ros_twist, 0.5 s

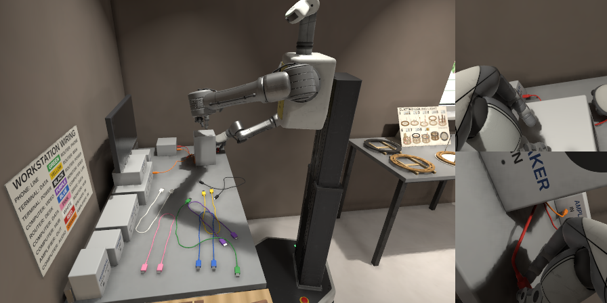R 486 -513 23, 23 -50 -84, 91 42 0, 1, tips 16 37 134, 17 61 135, 7 48 71, -11 45 61. L 538 -316 258, -10 -10 -99, -69 73 0, 13, tips 15 -30 134, 16 -71 135, 7 -47 80, -11 -43 72. Base. Camera 225 1138 776, 11 -90 -42, -99 -12 1

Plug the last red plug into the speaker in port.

right_twist: {linear: {x: -0.032, y: 0.030, z: 0.091}, angular: {x: 0.00, y: 0.00, z: 0.68}}
right_gripper: {position: 0.000}
right_thumb: {thumb_x: 0.002, thumb_y: 0.014, thumb_z: -0.006}
right_index: {index_x: 0.004, index_y: -0.013, index_z: -0.007}
right_middle: {middle_x: 0.000, middle_y: 0.002, middle_z: -0.004}
right_ring: {ring_x: 0.000, ring_y: 0.000, ring_z: 0.000}
left_twist: {linear: {x: 0.000, y: 0.000, z: 0.000}, angular: {x: 0.00, y: 0.00, z: 0.00}}
left_gripper: {position: 0.013}
left_thumb: {thumb_x: 0.000, thumb_y: 0.000, thumb_z: 0.000}
left_index: {index_x: 0.000, index_y: 0.000, index_z: 0.000}
left_middle: {middle_x: 0.000, middle_y: 0.000, middle_z: 0.000}
left_ring: {ring_x: 0.000, ring_y: 0.000, ring_z: 0.000}
cmd_vel: {linear: {x: 0.000, y: 0.000}, angular: {z: 0.000}}
